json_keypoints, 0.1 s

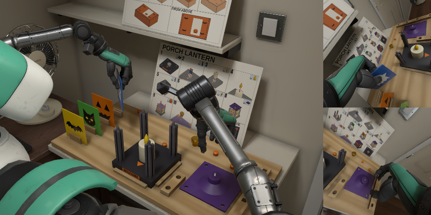R 493 -211 1045, 0 0 -100, 100 -6 0, 40, tips 15 19 124, 24 74 126, 7 74 125, -10 40 66, -21 40 59. L 587 184 1054, 1 1 -100, -71 70 0, 0, tips 15 -37 124, 21 -52 126, 4 -51 125, -13 -49 121, -27 -49 109. Base. Camera -119 -508 1556, 69 51 -52, 59 -81 0
{"right": {"points": [493.6, -211.9, 1165.1, 463.6, -209.8, 1045.2, 523.3, -213.1, 1045.1], "thumb": [15.1, 19.2, 124.4], "index": [24.2, 74.1, 125.7], "middle": [6.6, 73.9, 125.0], "ring": [-9.7, 40.3, 66.3], "little": [-21.1, 39.5, 59.0]}, "left": {"points": [585.9, 183.3, 1174.0, 580.1, 191.3, 1054.0, 594.3, 177.2, 1054.0], "thumb": [15.3, -37.4, 124.5], "index": [21.4, -52.0, 126.0], "middle": [3.6, -51.2, 124.7], "ring": [-12.8, -49.2, 121.4], "little": [-27.3, -48.8, 109.5]}, "base": [0.0, 0.0, 0.000]}

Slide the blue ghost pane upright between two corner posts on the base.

{"right": {"points": [493.6, -212.0, 1165.1, 463.4, -209.9, 1045.2, 523.5, -213.2, 1045.1], "thumb": [15.3, 19.6, 124.3], "index": [24.2, 73.7, 125.6], "middle": [6.6, 74.0, 125.0], "little": [-20.9, 39.6, 59.1]}, "left": {"points": [569.5, 161.7, 1184.8, 563.5, 170.4, 1064.9, 575.1, 154.2, 1064.7], "thumb": [16.1, -45.6, 121.6], "index": [20.8, -46.4, 124.0], "middle": [3.7, -49.8, 124.0], "ring": [-12.3, -47.7, 121.0], "little": [-27.2, -48.8, 109.5]}, "base": [0.0, 0.1, 0.000]}
